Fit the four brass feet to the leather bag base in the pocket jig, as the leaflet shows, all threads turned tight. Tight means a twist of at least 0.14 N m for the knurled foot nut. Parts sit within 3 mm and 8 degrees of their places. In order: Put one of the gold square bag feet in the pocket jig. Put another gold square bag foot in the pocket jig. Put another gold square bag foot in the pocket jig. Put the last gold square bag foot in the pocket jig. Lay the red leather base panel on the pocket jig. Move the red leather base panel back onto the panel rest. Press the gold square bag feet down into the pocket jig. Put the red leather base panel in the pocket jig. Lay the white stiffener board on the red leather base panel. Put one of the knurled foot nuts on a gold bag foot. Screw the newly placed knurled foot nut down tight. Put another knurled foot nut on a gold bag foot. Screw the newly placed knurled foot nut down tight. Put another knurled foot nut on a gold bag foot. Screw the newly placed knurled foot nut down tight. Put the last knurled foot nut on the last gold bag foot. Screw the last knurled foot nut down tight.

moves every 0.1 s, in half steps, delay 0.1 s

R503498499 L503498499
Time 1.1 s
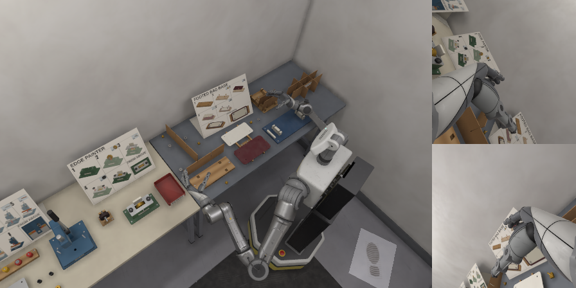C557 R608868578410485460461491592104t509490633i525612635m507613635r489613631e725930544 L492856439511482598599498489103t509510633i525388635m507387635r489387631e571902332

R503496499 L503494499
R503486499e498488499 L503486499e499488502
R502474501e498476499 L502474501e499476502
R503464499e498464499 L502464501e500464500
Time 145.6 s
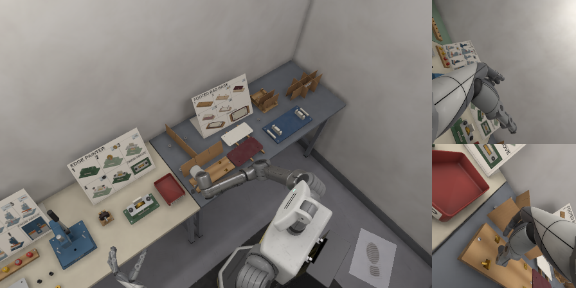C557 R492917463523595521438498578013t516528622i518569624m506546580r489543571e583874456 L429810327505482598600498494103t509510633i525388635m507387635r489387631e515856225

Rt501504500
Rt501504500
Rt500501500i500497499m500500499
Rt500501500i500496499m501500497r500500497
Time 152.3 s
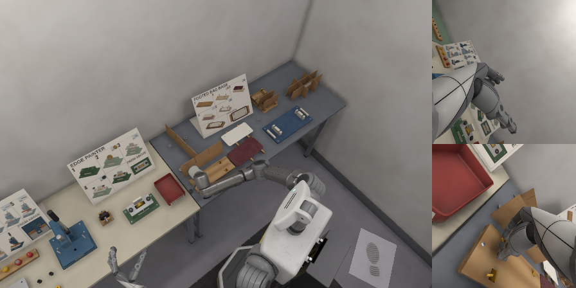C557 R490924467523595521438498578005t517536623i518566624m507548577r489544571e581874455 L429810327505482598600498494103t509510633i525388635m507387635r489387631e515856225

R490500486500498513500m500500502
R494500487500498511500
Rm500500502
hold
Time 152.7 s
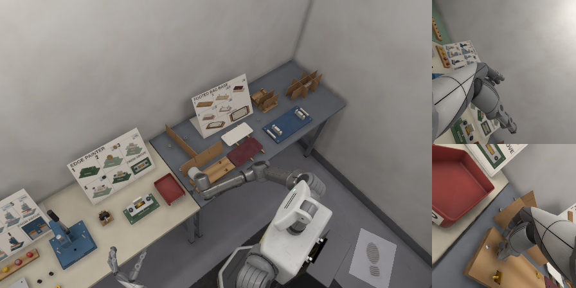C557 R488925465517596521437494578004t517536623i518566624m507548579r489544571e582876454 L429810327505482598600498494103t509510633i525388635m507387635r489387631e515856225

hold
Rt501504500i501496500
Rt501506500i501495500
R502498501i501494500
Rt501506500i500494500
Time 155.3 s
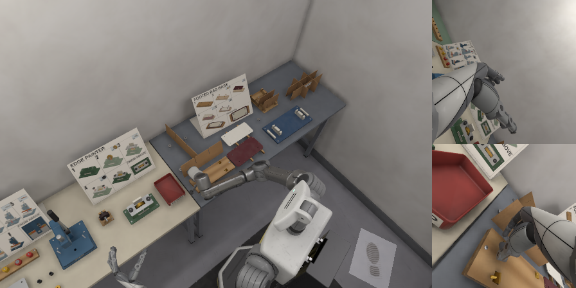C557 R487923465516596521437494577006t517535622i519567624m507547580r489543572e583875455 L429810327505482598600498494103t509510633i525388635m507387635r489387631e515856226

R515484512468502531500
R515490512464500536500
R515496512467500535500
R513502511473500529500
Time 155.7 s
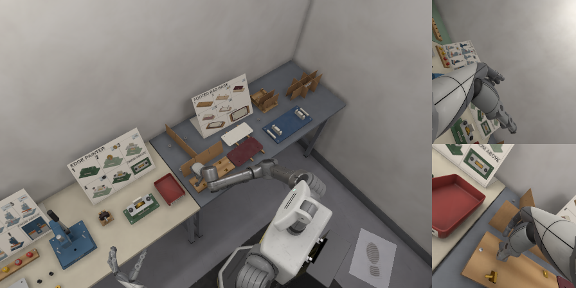C557 R489919466495600500439497579006t517535622i519567624m507547580r489543572e595877459 L430810327505482598600498494103t509510633i525388635m507387635r489387631e515856225

R508510507480500521500
R505516504489500513500
hold
R504504501499500502500
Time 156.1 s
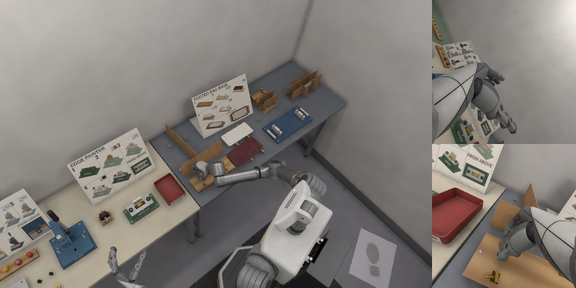C557 R489920467480597486439498579006t517535622i519567624m507547580r489543572e605880458 L430810327505482598600498494103t509510633i525388635m507387635r489387631e515855225

hold
hold
hold
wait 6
R499498497504500495500t500503500i500497500
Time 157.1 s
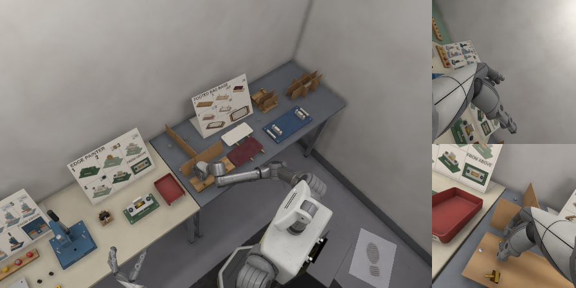C557 R490921467478597486439498579006t517535622i519567624m507547580r489543572e605881458 L429810327505482598600498494103t509510633i525388635m507387635r489387631e515856225

R496500494510500489500t501505500i500495500
R492500493519500483500
R491500490522500478500t501505500i501495500e449486499
R493500491522500478500t501505500i501495500
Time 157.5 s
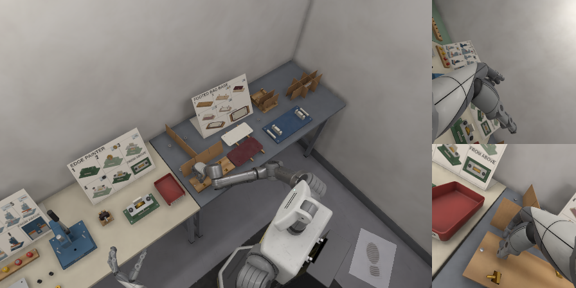C557 R489922466488599495439497579000t518540622i519563624m507547580r489543572e601880457 L429810327505482598600498495103t509510633i525388635m507387635r489387631e515856225

R494502492521500482500i501495500
R496508494516500484500t500501500i500498499
R498512495512500489500t500503499i500497498m500500499r500500499
R499514497506500494500t501504499i501496498m500500496r500500497
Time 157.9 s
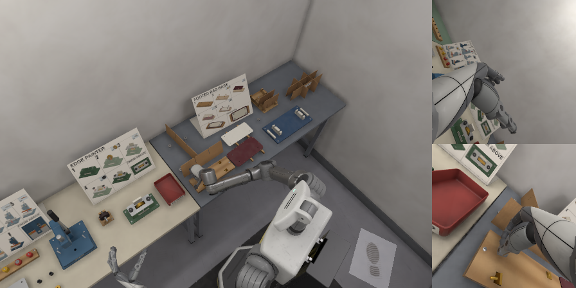C557 R487923465500600507438495578000t519544622i520558624m507547580r489543572e591878456 L429810327505482598600498494103t509510633i525388635m507387635r489387631e515856226

R502512501
R502506501t500502499i500498499m500500497r500500497
Rm500500497r500500497
Rm500500497
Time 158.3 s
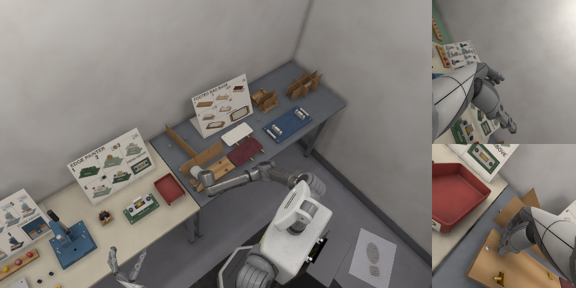C557 R487925465503599510438494578000t519545622i520557623m507547576r489543568e590878455 L429810327505482598600498494103t509510633i525388635m507387635r489387631e515856226

Rr500501498
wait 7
R506500502
R507500505
R509500505
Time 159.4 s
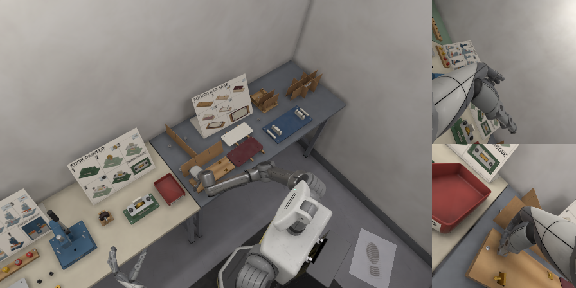C557 R487925465503599510438494578000t519544622i520557623m507547573r489544566e590878455 L429810327505482598600498494103t509510633i525388635m507387635r489387631e515856225

R507498505
R508498503
R506498502
R506496502
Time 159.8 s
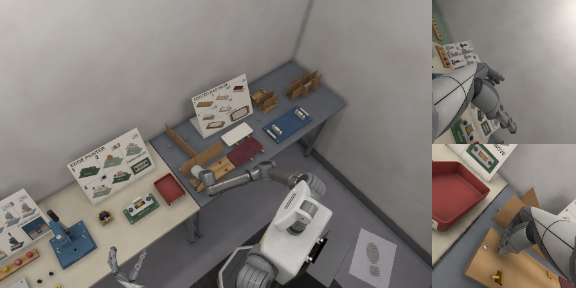C557 R488925466503599510438494578000t519544622i519557623m507547573r489544566e591878456 L429810327505482598600498494103t509510633i525388635m507387635r489387631e515856225

R505496504
hold
R504498501
R504496501
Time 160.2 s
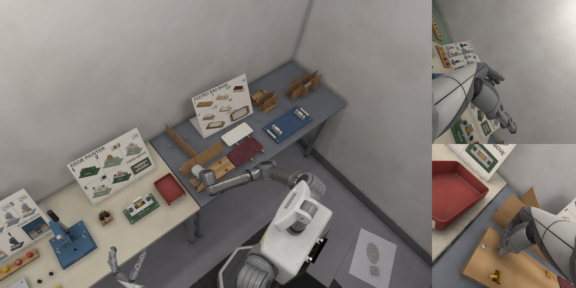C557 R489925467503599510438494578000t519544622i519557623m507547573r489544566e591878456 L429810327505482598600498494103t509510633i525388635m507387635r489387631e515856225

hold
Ri500499499
hold
hold
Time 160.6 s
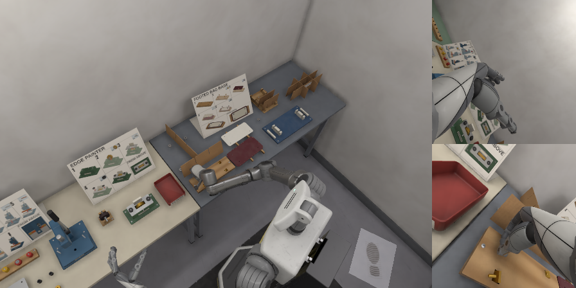C557 R489925467503599510438494578000t519544622i519558623m507547573r489544566e592878456 L429810327505482598600498494103t509510633i525388635m507387635r489387631e515856225

R504498501
R506498502
R508496503
R507496505
R507496505
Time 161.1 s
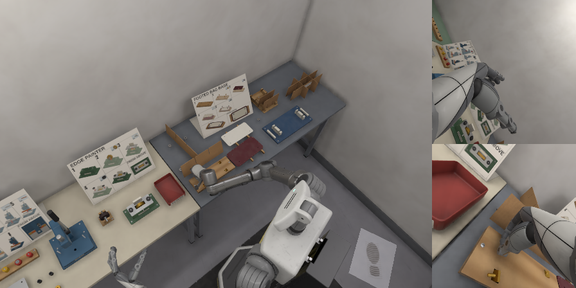C557 R489925467503599510438494578000t519545622i519558623m507547573r489544566e592878456 L429810327505482598600498494103t509510633i525388635m507387635r489387631e515856225

hold
R506498502i500499500
R506498502i500498500
hold
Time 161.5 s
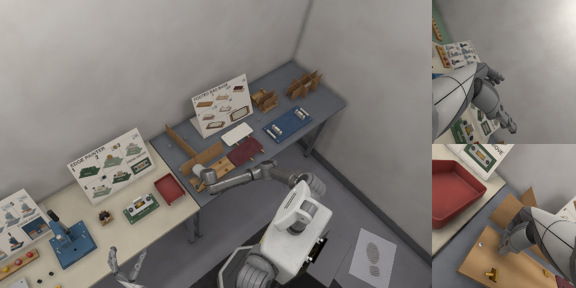C557 R490924468503599510438494578000t519545621i520557623m507547573r489544566e593878457 L429810327505482598600498494103t509510633i525388635m507387635r489387631e515856225

Rt500502500i501496499r500500499
Rt500503499m500500499
Rr500501499
R502496501t500502499i500498499
R499494496499500502500t500499500i500501499m500500501r500500501
R499490491497500503500t499494500i499506500m500501504r500499505
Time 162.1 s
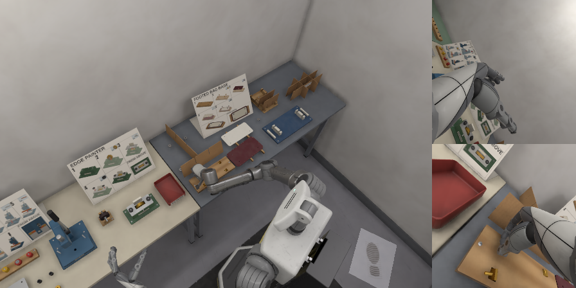C557 R491924468503599510438494578000t519545622i520557624m507547573r489545564e593878457 L429810327505482598600498494103t509510633i525388635m507387635r489387631e515856225

R504488482493500508500t499491500i499509500m500501505r500499506
R513486475489500513500r500499505e523506502
R526488469483500517500m500500502
R537490466479500518500i499502500m500500502
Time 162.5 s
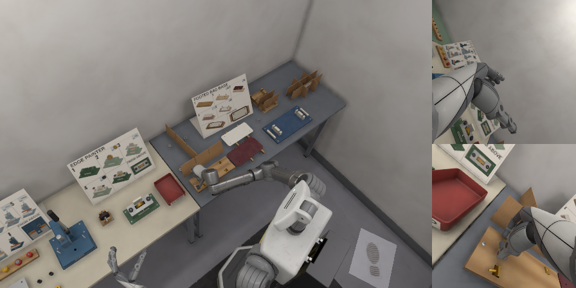C557 R491922464497600505438494579004t517537622i519565623m507548577r489544570e596879457 L429810327505482598600498494103t509510633i525388635m507387635r489387631e515856225

R542492466476500519500
R539494467478500520500m499499501
R530500475484500516500m499499501
R520506484488500511500m500499501
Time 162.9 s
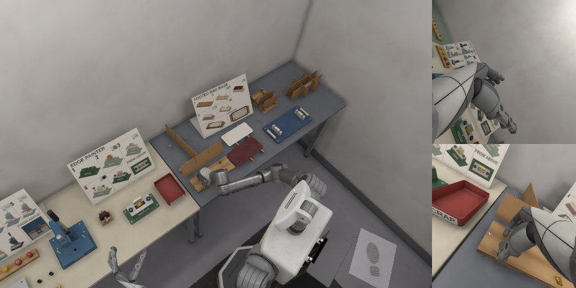C557 R497920456483598490439497579006t517535622i518567624m507548579r489544571e609884455 L430810327505482598600498494103t509510633i525388635m507387635r489387631e515855225

R511506493
hold
hold
hold
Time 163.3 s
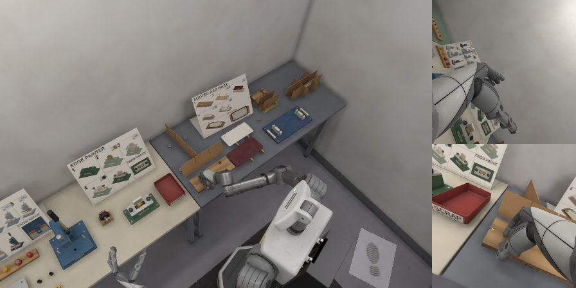C557 R499921453478596485439499579006t517535622i518567624m507547580r489544571e614885453 L429810327505482598600498494103t509510633i525388635m507387635r489387631e515855225

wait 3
R502508501
R504516501
R504518501e501500503
R502514501
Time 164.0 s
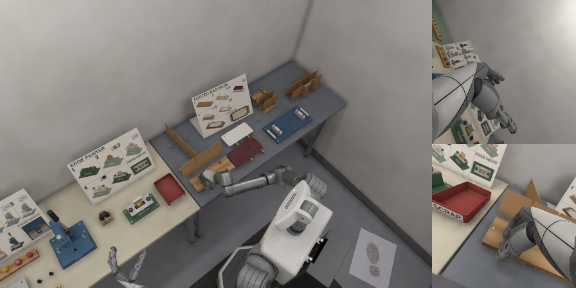C557 R500923453479597485439499579006t517535622i518567624m507547580r489544571e614886453 L429810327505482598600498494103t509510633i525388635m507387635r489387631e515856225

R502508501
R503506499
hold
hold
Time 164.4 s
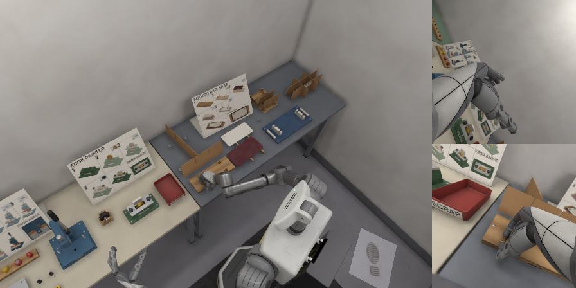C557 R500925453479597485439499579006t517535622i518567624m507547580r489544571e614886453 L429810327505482598600498494103t509510633i525388635m507387635r489387631e515856226

Rt500501500i500499500
Rt501504500i501496500
hold
Rt500504500i500496500
Rt501504500i500496500
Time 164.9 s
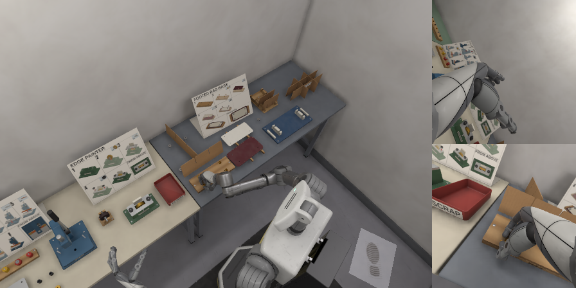C557 R500926453478597485439499579001t518538622i519564623m507547580r489544571e614886453 L429810327505482598600498494103t509510633i525388635m507387635r489387631e515856226

Rt501504500i500496500
Rt501504500i501496500
Rt501504500i501496500
Ri500496500
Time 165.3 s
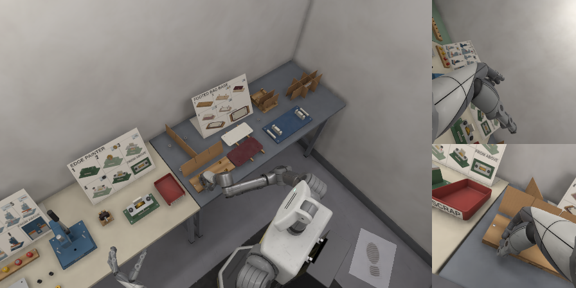C557 R500926453478597485439499579000t518542622i519561623m507547580r489544571e614886453 L429810327505482598600498494103t509510633i525388635m507387635r489387631e515856226

Rt500501499i500499499
Rt500503498i500497498m500500497r500500497
hold
Rt500505499m500500496r500500497
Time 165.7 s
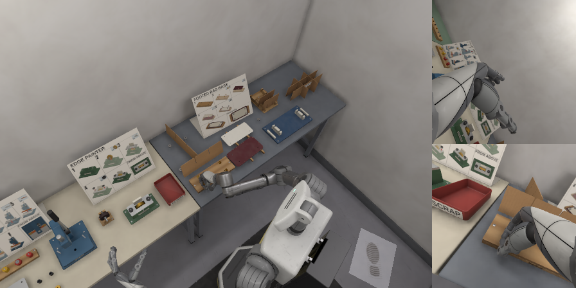C557 R500926453478597485439499579000t519544622i520558623m507547579r489544570e614886453 L429810327505482598600498494103t509510633i525388635m507387635r489387631e515856226

Rm500500497r500500497
Rt500504499m500500497r500500497
R504496501499498502500t500504498i501496498m500500497r500500497
Rt500504498m500500497r500501497
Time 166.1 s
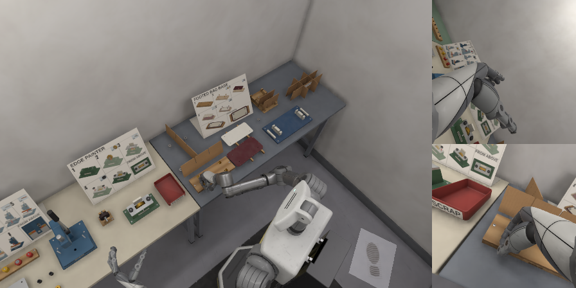C557 R500926453478597485439499579000t519544622i519558623m507547575r489544566e614886453 L429810327505482598600498494103t509510633i525388635m507387635r489387631e515856226

R504496501499500504500t500503499i501497499m500500497
R502496501496500505500t500502499i500498499m500501498r500501499
R502496501496500505500t500502499m499500500r500501501
R501496503495500507500t500502499m500500501r500500501
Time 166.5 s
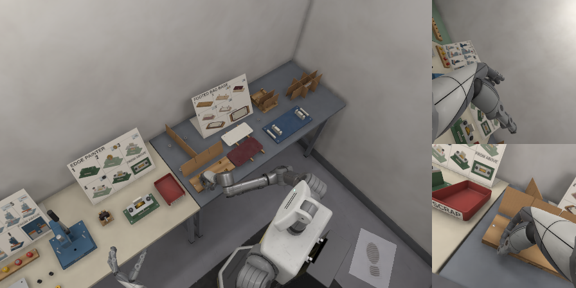C557 R500925453476596484439498579000t519544622i520558623m507547571r489545563e616886453 L429810327505482598600498494103t509510633i525388635m507387635r489387631e515856226

R503498503493500508500m500500502r500500501
R506498502493500508500
R506498502493500508500
R504496501492500510500
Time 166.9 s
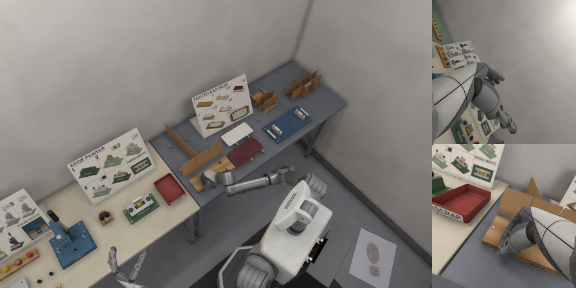C557 R500925454472594480439498579000t519544622i519558623m507547573r489545564e618886452 L429810327505482598600498494103t509510633i525388635m507387635r489387631e515856225

R503498503492500512500
R503498503492500512500
R505500504490500511500
R505500504489500513500
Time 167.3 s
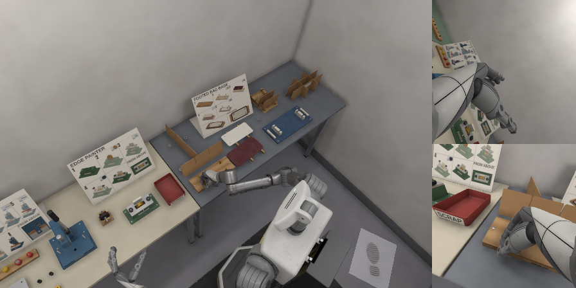C557 R500924454465590475439498579000t519544622i519558623m507548573r489545564e622887451 L429810327505482598600498494103t509510633i525388635m507387635r489387631e515856225

R505500504488500515500
R506498502488500517500
R506498502486502516500
R505500504486502516500
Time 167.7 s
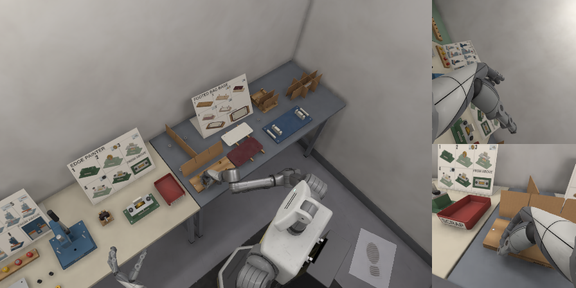C557 R500924454456583467439498579000t519544622i519558623m507548573r489545564e627888449 L429810327505482598600498494103t509510633i525388635m507387635r489387631e515856225

R506502502485500518500
R506500502485500520500
R505500504485500518500
R505500504490500511500
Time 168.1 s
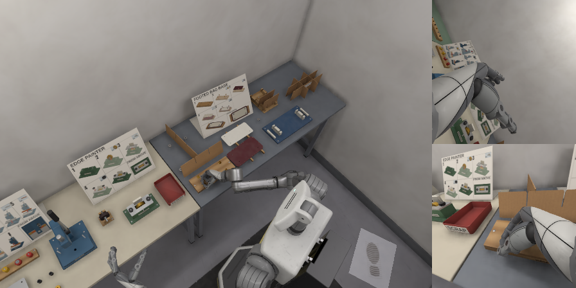C557 R500924454445573459439499579000t519544622i519558623m507548573r489545564e632890446 L429810327505482598600498494103t509510633i525388635m507387635r489387631e515856225

R504500501496500505500
hold
hold
hold
